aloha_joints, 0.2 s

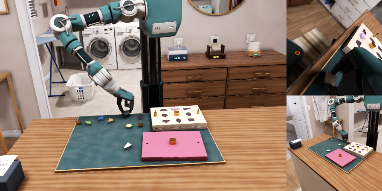R joints 30 83 -81 114 109 -33 -86, 264 -249 923, 0 0 -100, 3 100 0, 12, tips 15 26 124, 15 63 125, 6 45 63, -10 41 57, -21 41 51. Torso joints 883. Base. Camera 1405 -462 1495, -89 24 -39, 27 96 -4
[0.528, 1.443, -1.410, 1.993, 1.898, -0.569, -1.494, 0.13, 0.015, 0.026, 0.124, 0.015, 0.063, 0.125, 0.006, 0.045, 0.063, -0.010, 0.041, 0.057, -0.021, 0.041, 0.051, 0.883, 0.000, 0.000, 0.000]

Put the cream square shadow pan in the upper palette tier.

[0.529, 1.445, -1.409, 1.995, 1.899, -0.570, -1.493, 0.00, 0.015, 0.035, 0.122, 0.017, 0.054, 0.123, 0.006, 0.044, 0.064, -0.010, 0.042, 0.057, -0.021, 0.041, 0.051, 0.883, 0.000, 0.000, 0.000]
